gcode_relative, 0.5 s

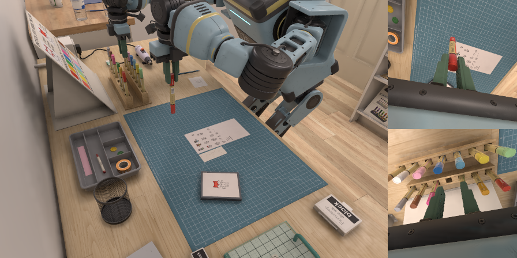R 603 -125 185, 1 0 -100, -15 99 0, 29. L 489 200 227, 0 0 -100, -97 -23 0, 15. Base. Camera 661 920 652, -25 -72 -65, -95 32 1

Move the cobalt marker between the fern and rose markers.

T1 G91 G1 X-22.5 Y-19.8 Z-32.6 A-0.1 B0.3 C0.0 S28.7
T2 G91 G1 X0.0 Y0.0 Z0.0 A0.0 B0.0 C0.0 S0.3
